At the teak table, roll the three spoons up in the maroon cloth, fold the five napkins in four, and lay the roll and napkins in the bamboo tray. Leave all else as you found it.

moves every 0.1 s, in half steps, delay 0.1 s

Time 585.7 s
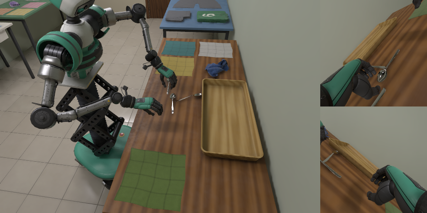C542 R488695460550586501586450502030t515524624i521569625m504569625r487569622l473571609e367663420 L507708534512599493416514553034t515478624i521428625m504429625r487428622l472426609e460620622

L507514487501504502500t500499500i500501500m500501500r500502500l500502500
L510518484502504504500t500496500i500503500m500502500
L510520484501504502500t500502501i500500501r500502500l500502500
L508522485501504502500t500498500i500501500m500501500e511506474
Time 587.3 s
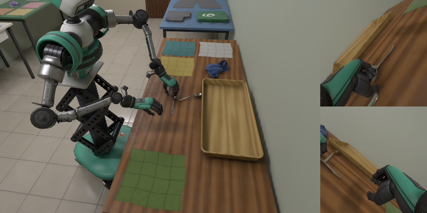C542 R488695460550587501586450502030t515524624i521569625m504569625r487569622l473571609e367663420 L510720529508599494419510557026t515473625i521433626m504433625r487432622l472430609e464627612

hold
hold
L500502500498500496500t500499500i500502500m500501501r500502500l500501500
L500502500497500495500t500497500i500503500m500502501r500503500l500503500
L500502500496500493500t500496499i500502499m500501500r500503500
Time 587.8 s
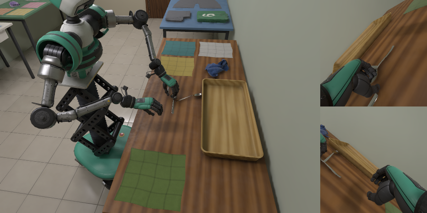C542 R488695460550586501586450502030t515524624i521569625m504569625r487569622l473571609e367663420 L510721529510599493419512557025t515473625i521434626m504433625r487433622l472431609e463627613

L502500499496500493500t501490498i500505499m500502499r500504500l501504500
L502500499495500494500t501484495i500508497m500504498
L502498499495500494500t501486496i500508498r500504500l500503500
L502500499494500492500t501487496i500507498m500504499l500502500
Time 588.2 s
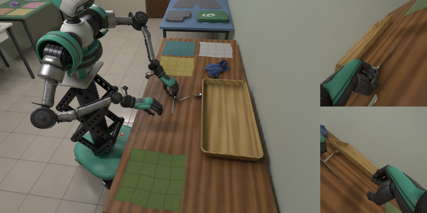C542 R488695460550587501586450502030t515524624i521569625m504569625r487569622l473571609e367663420 L510721528514598490420518557008t516461622i521440624m504437624r487437622l473435609e462630615

L502498499494500492500t501490496i500507498r500503500l500503500
L500500500495500494500t501494498m500502500r500504500l500503500
L502500499496500493500t500500501i500503499r500504499l500503500
L502502499496500493500t499505502i500501500m500499500
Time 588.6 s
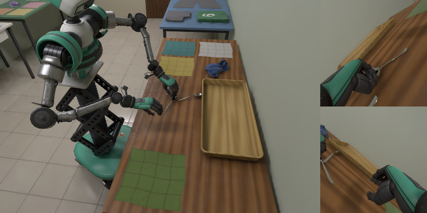C542 R488695460550586501586450502030t515524624i521569625m504569625r487569622l473571609e367663420 L511720528519597486421524556000t517455620i521443623m504440624r487440622l472438609e460634617

L502500499494500492500t498506502i500499501m500499501l500502500e494512505
L502500499494500492500t499503501l500502500
L500500500495500494500i500499501
L502498499495500494500t501498500i500501501m500501500
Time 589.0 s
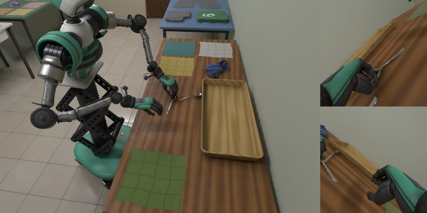C542 R488695460550587501586450502030t515524624i521569625m504569625r487569622l473571609e367663420 L511720527524595483422530555005t515460622i521443624m504439625r487442621l472441609e459636618

L502498499495500494500t501496499i500502500
L500498500497500495500t501495498i500503499m500502499l500501500
Lt500495498i500503498m500503499
L499500498t500496499i500503499l500501500
